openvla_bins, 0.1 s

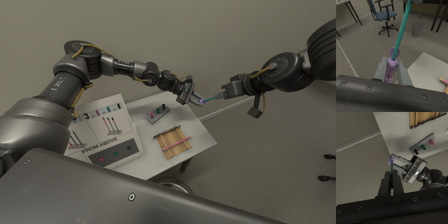R 209 -65 455, -30 11 95, -93 20 -32, 6. L 169 -52 574, 86 45 24, -40 88 -25, 23. Base. Head 14 52. Camera 549, 0 -62 -78

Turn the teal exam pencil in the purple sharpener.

128 128 128 128 128 128 49 128 128 128 128 128 128 0 128 128 128 128 128
